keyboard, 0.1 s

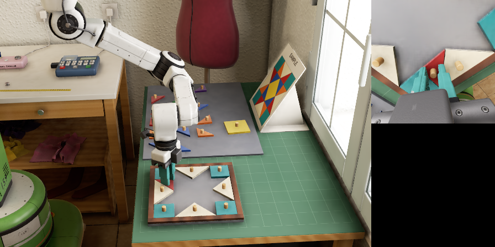R -80 882 1161, 0 100 0, -48 0 -88, 21. Base. Camera 1652, -1 51 86, 100 3 0

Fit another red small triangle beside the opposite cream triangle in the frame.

> r8
